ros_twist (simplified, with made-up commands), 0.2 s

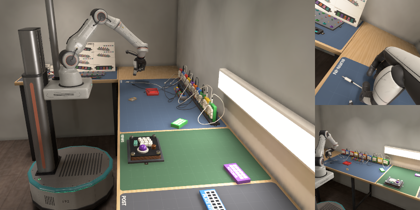R 518 367 66, -21 2 -98, 9 100 0, 8, tips 25 45 155, 25 88 157, 9 62 105, -14 57 93, -30 56 84. Base. Camera 420 -1955 659, 12 93 -35, 99 -12 1

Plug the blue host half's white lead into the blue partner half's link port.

twist: {linear: {x: -0.018, y: 0.006, z: -0.051}, angular: {x: 0.00, y: 0.00, z: 0.00}}
gripper: {position: 0.008}
thumb: {thumb_x: 0.000, thumb_y: 0.000, thumb_z: 0.000}
index: {index_x: 0.000, index_y: 0.000, index_z: 0.000}
middle: {middle_x: 0.000, middle_y: 0.000, middle_z: 0.000}
ring: {ring_x: 0.000, ring_y: 0.000, ring_z: 0.000}
little: {little_x: 0.000, little_y: 0.000, little_z: 0.000}
cmd_vel: {linear: {x: 0.000, y: 0.000}, angular: {z: 0.00}}
